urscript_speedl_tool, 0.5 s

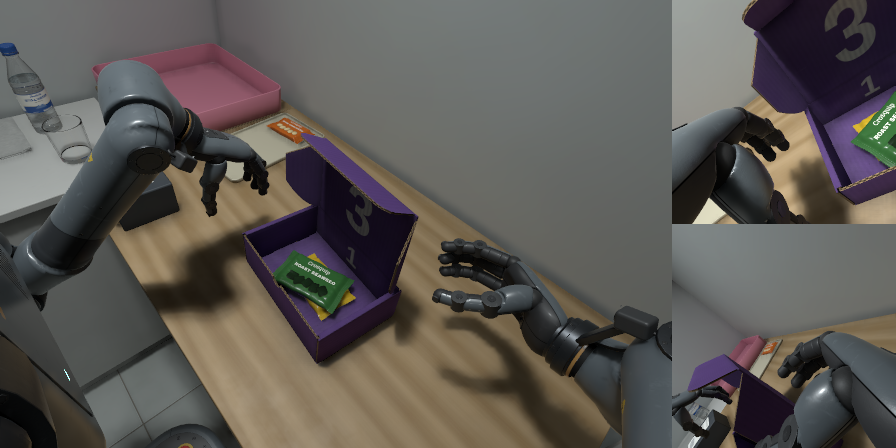R 172 368 293, -94 16 31, 33 13 93, 67, tips 17 5 124, 27 88 125, 6 89 125, -16 89 121. L -137 419 478, 0 100 -1, -71 -1 -71, 76, tips 16 0 124, 28 -93 125, 6 -93 125, -17 -93 121. Base. Camera 551, 5 70 71, 100 -8 0

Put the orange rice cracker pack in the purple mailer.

speedl(in_tool([0.000, 0.000, 0.000, 0.00, 0.00, 0.00]), a=5) # right
rq_move(77) # right
set_thumb([0.000, 0.000, 0.000]) # right
set_index([0.000, 0.000, 0.000]) # right
set_middle([0.000, 0.000, 0.000]) # right
set_ring([0.000, 0.000, 0.000]) # right
speedl(in_tool([-0.145, -0.064, -0.001, 0.02, 0.07, -0.02]), a=5) # left
rq_move(34) # left
set_thumb([0.000, 0.008, 0.000]) # left
set_index([0.000, -0.005, 0.000]) # left
set_middle([0.000, -0.008, 0.000]) # left
set_ring([-0.001, -0.008, 0.000]) # left
set_base([0.000, 0.000, 0.000])
